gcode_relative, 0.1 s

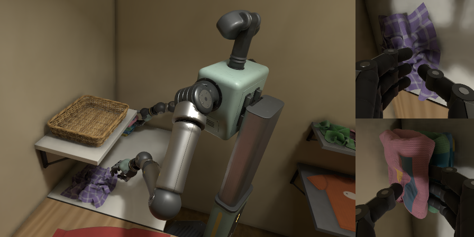R 709 -82 910, 73 28 -62, -56 -28 -78, 32, tips 0 -26 145, 23 24 147, 0 24 147, -23 24 146. L 380 323 916, 63 10 -77, -76 -12 -64, 7, tips 0 13 145, 23 -12 147, 0 -12 147, -23 -12 147. Base. Camera -314 876 1833, 48 -70 -53, -77 -63 13

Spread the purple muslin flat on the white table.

T1 G91 G1 X-6.4 Y-1.5 Z0.3 A0.0 B0.0 C0.0 S31.9
T2 G91 G1 X0.0 Y0.0 Z0.0 A0.0 B0.0 C0.0 S7.4
